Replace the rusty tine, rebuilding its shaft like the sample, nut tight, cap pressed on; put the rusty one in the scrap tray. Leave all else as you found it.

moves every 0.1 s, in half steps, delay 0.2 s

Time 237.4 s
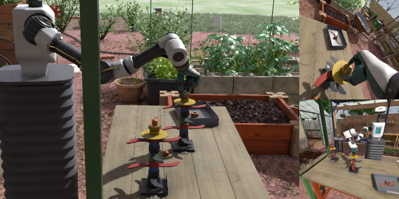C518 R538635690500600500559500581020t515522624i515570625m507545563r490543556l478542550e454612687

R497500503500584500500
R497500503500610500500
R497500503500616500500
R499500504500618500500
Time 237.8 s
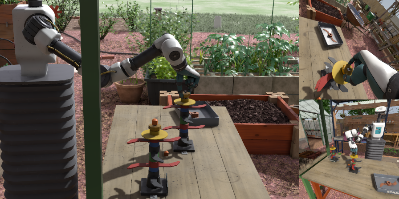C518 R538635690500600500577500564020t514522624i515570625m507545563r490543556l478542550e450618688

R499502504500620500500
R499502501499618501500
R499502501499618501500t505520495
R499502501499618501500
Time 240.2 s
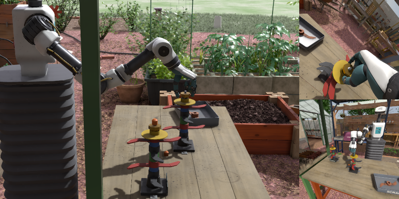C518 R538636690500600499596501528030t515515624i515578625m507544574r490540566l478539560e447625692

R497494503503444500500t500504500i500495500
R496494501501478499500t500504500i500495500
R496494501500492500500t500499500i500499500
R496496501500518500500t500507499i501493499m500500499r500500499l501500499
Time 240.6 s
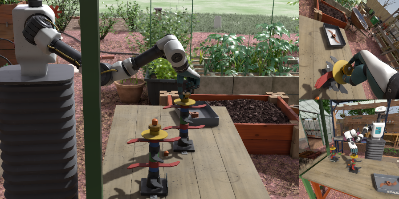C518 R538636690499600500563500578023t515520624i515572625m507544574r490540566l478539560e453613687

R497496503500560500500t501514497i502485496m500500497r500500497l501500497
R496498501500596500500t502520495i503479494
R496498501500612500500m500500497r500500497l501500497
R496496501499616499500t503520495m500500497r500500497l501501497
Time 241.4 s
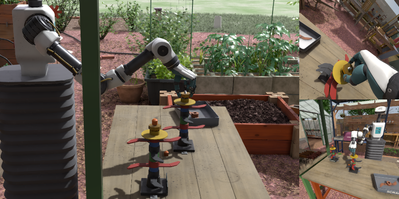C518 R538636690500600501600500501020t515522624i516571625m507544569r490540561l479540555e446628697

R497496503499618501500m500500497r500501498l500501498
R497496503499616501500
R497496503499612501500
R497496503497596503500t502513497i502487497
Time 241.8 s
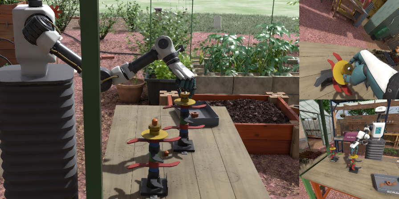C518 R538636690500600501572501430020t515522624i515571625m507544566r490540558l479540553e450625712

R497496503499562501500t500503500i500497500m500500501
R497496503499528501500t500498500i500501500
Rt501496500i500503500
R496496501500486500500t501495500i500506500m500500501r500499501l500499501
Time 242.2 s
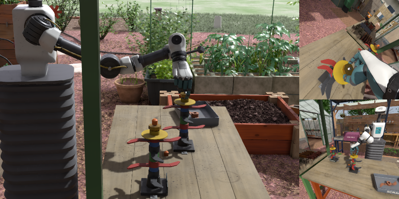C518 R538636690500600500516501401021t515522624i515571625m507544564r491541557l479540552e457612719

R496496501500450500500t501495500i500506500m500499505r500500502l500500503
R496496501500416500500t500497500i500503500m500500506r499501505l500499503
R496496501500396500500t500499500m500500506r499500504l500499505
R496496501499390499500m500500504r500499503
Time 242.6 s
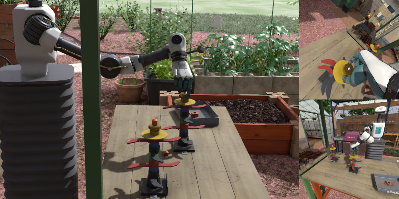C518 R538636690500600501526501403029t515517624i515577626m507544567r491540558l479540553e456615719

R499496501499386499500r500499503l501500504
R499496501500386500500m499500502l501500502
R499494501501384499500r500500502
R497496503501386499500m500500501r500500502
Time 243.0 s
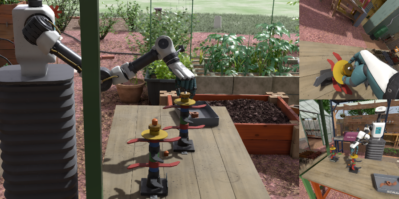C518 R538636690499600500583500445030t515516624i515578626m507543573r490540563l478539558e448627710

R497496503501384499500
R497496503501386501500t500505500i500495500
R496496501501386501500
R497494503503392500500i500495500
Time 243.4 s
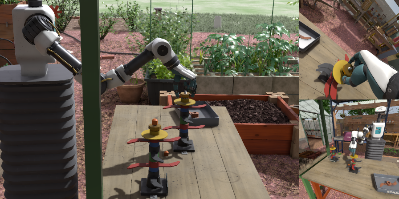C518 R538636690500600499598500519030t515516624i515578626m506543574r490540566l479539559e446626694

R499494501503426500500t500504500
R499494501501462499500i501495499
R496496501500486500500t500511498i501489497m500500497r500501498l500501498
R494496503500500500500t501518496i502482495r500500497
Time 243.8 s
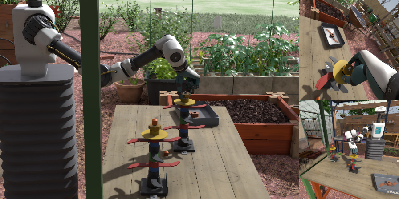C518 R538636690500600500565500576024t515520624i515573626m506543574r490540566l479539559e453614687

R496496501500538500500t501519495i502482495m500500497r500500497l501500497
R496496501500580500500t502519495i503481495m500500497r500500497l501500498
R496494501500606500500m500500497r500500497l501501498
R497494503500614500500i502480495m500500497r500500497l500500498
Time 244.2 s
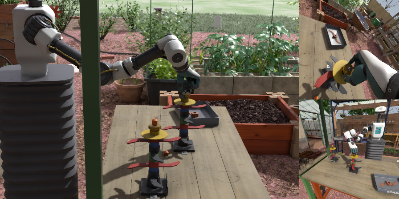C518 R538636690500600500566500575020t515522624i515571625m507543571r490540563l479539557e452615687

R497494503500618500500t503518496m500500497r500500497l500500498
R497492503500618500500
R497492503497618500500m500500497r500501497l500501498
R497492503499618501500
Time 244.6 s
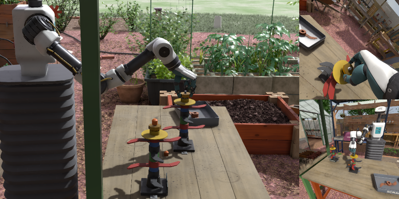C518 R538636690500600501599500511020t515523624i515571625m507543568r490540560l479540554e446627695

R497492503499618501500
R497490503499616501500m500501498r500501499l500501499
R497490503497614503500
R497490503497610503500
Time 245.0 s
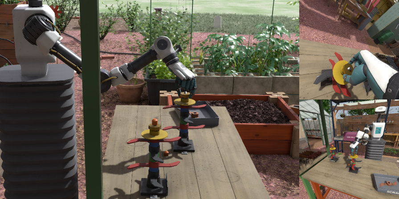C518 R538636690500600502578501437020t515522624i515571625m507543565r490541557l479541552e449626711

R496488504497580500500m500501499r499501499l500501499
R496488504497540500500
hold
R496490501500502500500
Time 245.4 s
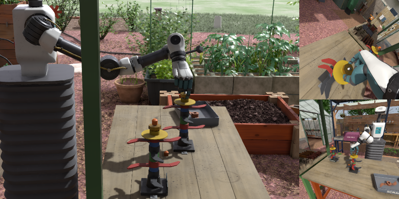C518 R538636690500600500520500402021t515522624i515571625m507545563r490542557l478542551e457613719

hold
hold
R497496503
hold
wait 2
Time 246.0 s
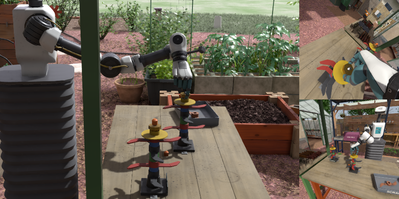C518 R538636690500600500515500401021t515522624i515571625m507545563r490542556l478542551e457612720

hold
R497496503
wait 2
R497492503500502500500t501516496i503483496r500501500
R497490503500504500500t500507499i501493499
R497488503500502500500t500499500i500501500r500499500
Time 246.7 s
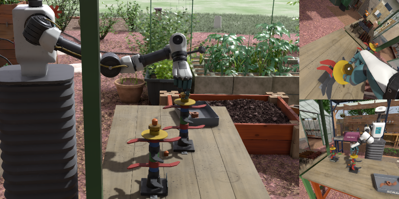C518 R538636690500600500515500401021t515522624i515571625m507545563r490542556l478542551e458612720

R497490503500492500500t500497500i499503500r500499500
R496492501500458500500t501495500i500504500
R496498501500422500500t500494500i500505500m500499504r500500503l501498502
R494500500500398500500t500496500m500498507r500499503l500499502
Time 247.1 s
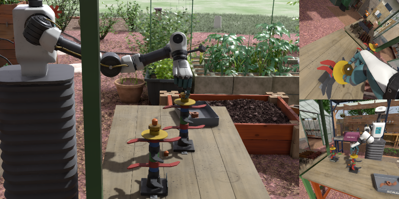C518 R538635690500600500518500402025t515520624i514574625m507545563r490542556l478542551e458611720

R497500500500390500500m500498507r500499507l500499504
R497500500500388500500m500500506l500499503
R499498501501386499500m500500505l501497504
R497498503501386499500r500500502l501498503
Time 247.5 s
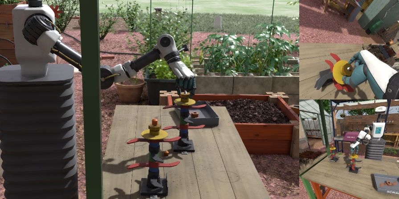C518 R538635690499600500575501434030t515516624i515578625m507543570r490540561l478541554e451624714

R497498503501384499500r500500502l501500504
R497498503500384500500r500500502
R497498503500386500500t500504500i501496500
R497498503501386501500t500505500i501495500
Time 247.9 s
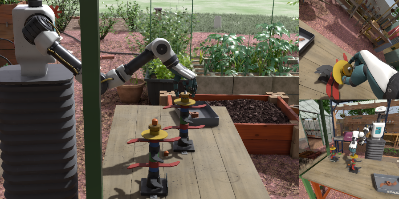C518 R538636690500600500600500506030t515515624i515578625m507543574r490540565l479539559e446628698

R497496500503390500500t500505500i500495500
R497496500503420500500t500504500i500495500
R497496503503456500500t500501500i500498500
R496496504500484500500t500508498i501491498m500500499r500500499l500500499
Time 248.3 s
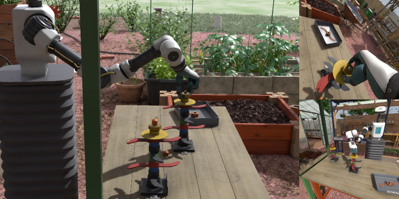C518 R538636690500600499570501572024t515519624i515574626m507543574r490540566l479539560e451618688

Rt501516496i502485496m500500497r500500497l500500497
R496496501500530500500t501519495i502482495
R496496501500572500500t501519496i502481495m500500497r500500497l501500497
R496496501500602500500t502519496m500500497r500500497l501501498
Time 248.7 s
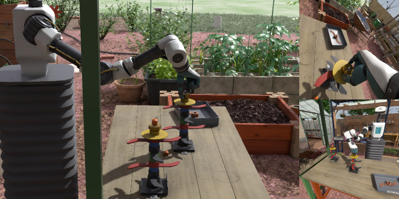C518 R538636690500600500561500579020t515522624i515571625m507543572r490540564l479540558e453613687

R496496501500612500500m500500497l501501498
R497496503500616500500m500500497r500500497l500500498
R497496503500616500500
R497496503499618499500i503480495m500500497r500501497l500500498
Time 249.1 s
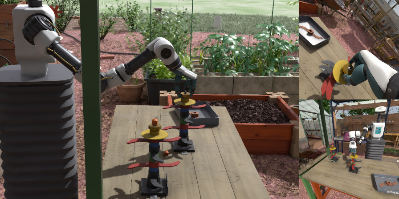C518 R538636690499600500597500524019t515523624i515571625m507543568r490540561l479540555e447624691

R497496503499618501500
R497496503499616501500
R497496503499616501500m500501498r500501498l500501498
R497496503499614501500
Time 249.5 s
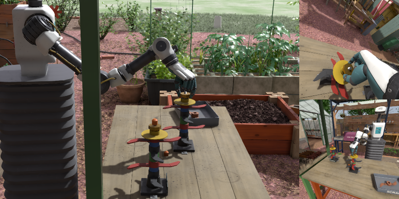C518 R538636690500600501586501448020t515523624i516571625m507543565r490541558l479540553e447628707

R497496503499610501500
R497496503499588501500t502509498i501490498
R497496503499552501500t501500500i500501500m500499501r500500501l500499501
Rt500498500i500502500
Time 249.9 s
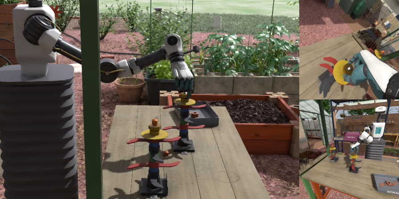C518 R538636690500600501527501404020t514523624i516571625m507544563r490542556l478541551e454618718

R496496501500500500500t500496500i500504500
R496496501500476500500t501494500i500505500m500500503r500499502l501500502
R499496501500440500500m500500506r500500504l500500502
R499498501500408500500t500497500i499502500m500500506r500499503l501499505
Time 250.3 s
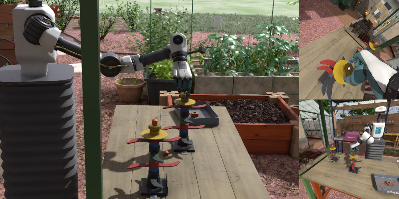C518 R538636690500600500515500401025t514519624i516575625m507543564r490542557l478540552e458612720

R497496500500392500500m500500506l500499503
R496496501500386500500r500500502
R496494501500386497500m500500503r500500502l500500502
R497496503500386497500l501499502
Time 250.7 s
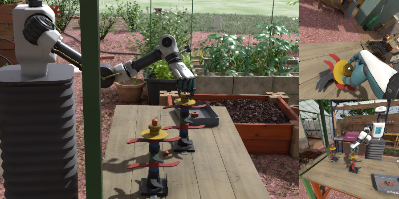C518 R538636690499600500569501427030t515515624i515578625m507543572r491541561l478539556e451623715

R499496501500386500500r499500502l500500502
R499496501500384500500r499500502l500500502
R497496503501384501500r500500502
R497496503503386500500t500505500i500495500r500500502
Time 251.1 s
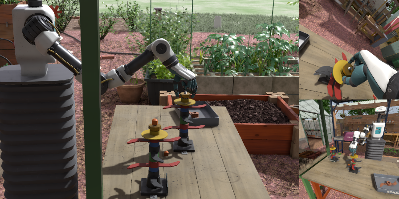C518 R538636690499600499600501496030t515515624i515578625m507543574r490541563l478539558e446628701

R497494503503388500500
R496494501503402500500i500495500
R496494501503436500500t500504500i500495500
R496496501501470499500t501505499i501495499
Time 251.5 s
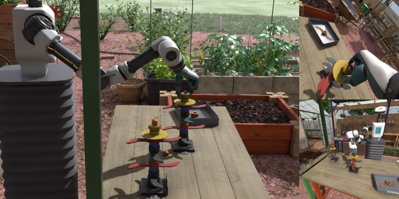C518 R538636690500600499575501566025t515519624i515574625m507543574r490541565l478539560e449620688

R496496501500490500500t501512498i501488497m500500497r500500498l501500498
R496496501500510500500t501518496i502482495r500500497
R497496503500552500500i502482495m500500497l501501497
R496496501500590500500t502519496i503481495m500500497r500500497
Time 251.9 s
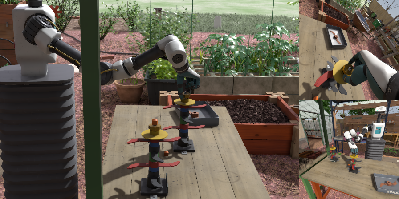C518 R538636690500600500560500580021t515521624i515571625m507543572r490541564l479539559e453613687

R496496501500612500500m500500497r500500497l501500497
R499496501500616500500m500500497l500500498
R497496503500616500500i502480495m500500497r500500497l500500498
R497496503497616500500m500500497l500500498
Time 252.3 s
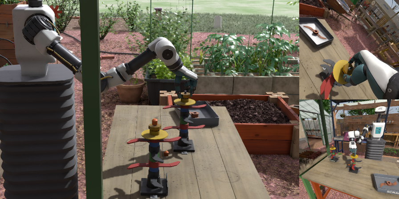C518 R538636690500600501594500533020t514522624i516571625m507543569r490541561l479540555e447623689

R497496503497618500500
R497496503499618501500m500500497r500501498l500501498
R497496503499618501500
R497496503499616501500
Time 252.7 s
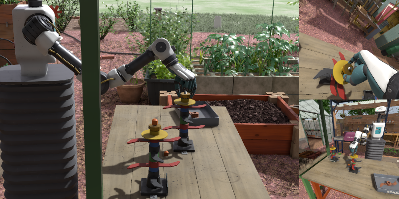C518 R538636690500600501590500457020t514522624i516571625m507543565r490540558l479540553e447628705

R497496503499612501500m500502499r500501499l500501499
R497496503499602501500
R497494503499566501500
R496494501497530500500t503518496r499501499
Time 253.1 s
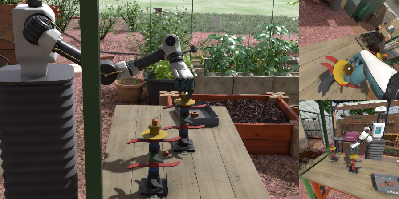C518 R538636690500600501535501407020t515522624i516571625m507544563r490542557l478541552e453620717

R496496501
hold
hold
R497496503500502500500t501510498i500490498
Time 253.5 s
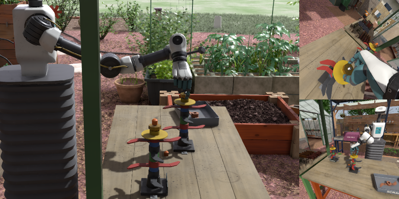C518 R538636690500600500515500401021t515522624i516571625m507545563r490543556l478542551e457612719

R497496503501504501500t499500500i500499500
R497496503500502500500t500498500i500502500
R497496503500492500500t500496500i501504500
R497496503500458500500t500494500i500505500m500499503r500499502l500500501
R499496501500422500500i500505500m500499506r501497503l501499504
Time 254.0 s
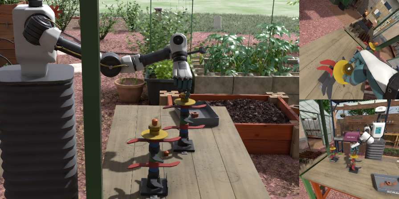C518 R538636690500600500514500401023t515521624i516573625m507545563r489543556l478542551e458612720

R496498499500398500500t500498500i499502500r500498506l500499503
R496496499500390500500m500500506r500499504l501498505
R496496501500386500500m499500505r500500503l500500503
R497496503501386499500m499499505r500500502
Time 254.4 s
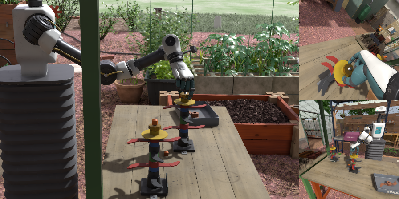C518 R538636690499600500554501416031t515515624i516578625m507544568r490540559l478541554e452622716

R499496504501386499500r500500502l500500502
R499496501501386499500r500500502
R497496503500386500500r500500502
R496496501500386500500t500503500i500497500r500500502l501499501
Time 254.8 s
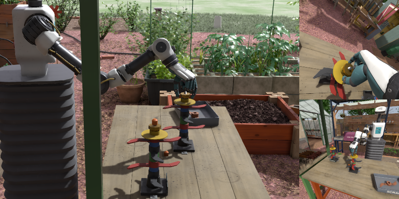C518 R538636690499600500597501477030t515516624i515578625m506543574r490540563l478540558e447628702

R497494503503386500500t500505500i500495500
R499494501503388500500i500495500
R499494501503418500500t500504500i500495500
R497496503501458499500t500501500i500498500
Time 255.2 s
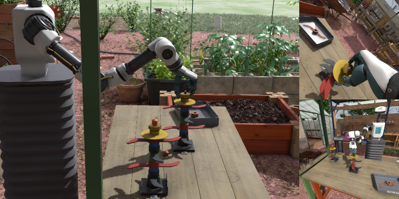C518 R538636690499600499586501551026t515518624i515575625m506543574r490540565l479539559e448622689

R496496501500484500500t501509498i501491498m500501499r500500499l500500499
Rt501516496i502485496m501500497r500500497l501500497
R496496501500530500500t501519495i502481495
R497496503500572500500t501517496m500500497r500500497
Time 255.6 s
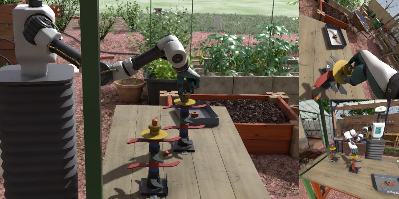C518 R538636690500600500561500580022t515520624i515572625m506543574r490540565l479539559e453613687

R496494501500604500500t502519496i502481495m500500497r500500497l501500497
R497494503500614500500m500500497
R497494503500616500500t502518496m500500497r500500497
R497496503500618500500m500500497r500501497l500500498
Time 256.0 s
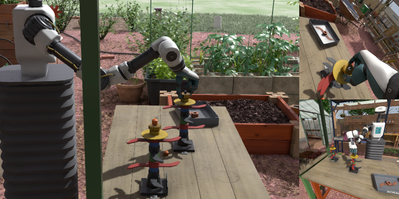C518 R538637690499600500586501551020t515522624i516571625m506543570r490540562l479539556e448622689

R497496503499618499500
R497496503497618500500m500500497r500501498l500501498
R497496503499618501500
R497496503499616501500
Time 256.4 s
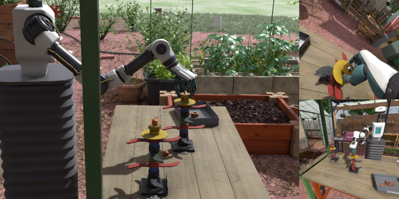C518 R538637690500600501597501476020t515523624i516571625m506543566r490540558l479539553e446629702

R497496503499614501500t503518496m500501499r499501499l500501499
R497494503499610501500
R497494503497588500500t501509498i500490498
R497494503497550500500t499500500i500500501m500499501r501499501l500499501
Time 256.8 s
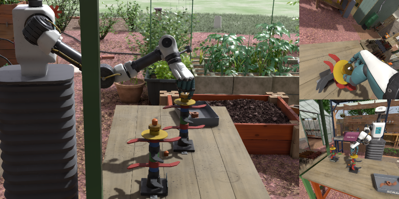C518 R538637690500600501552501414020t515523624i516571625m506544564r490541557l479540552e452622716

Rt500498500i500502500
R496496501500500500500t501496500i501504500
R496496501500476500500t501496500
R497496500500440500500
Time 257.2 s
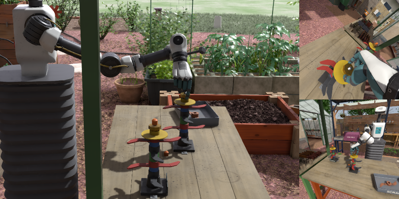C518 R538636690500600500513500401023t514521624i516573626m506543564r491540557l478540552e458612720

R497498500500408500500t500498500i499501500m500500504r499500503l501500502
R497498500500392500500i499501500m500500506l501498503
R497496503500388500500t500499500m500500506r500499503l500499505
R497496503500386500500m500500505r500501504
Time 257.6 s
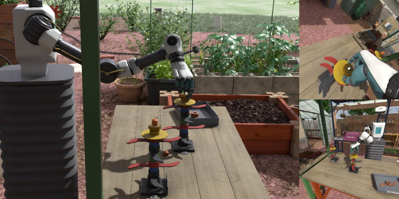C518 R538636690500600500546500411028t515517624i516576625m506543565r491540558l479540553e453620717

R497496503501386499500m500501504r500501504l500500502
R499496501501386499500l501500502
R499494501501384499500r500500502
R497496503500384500500m500500501r500500502
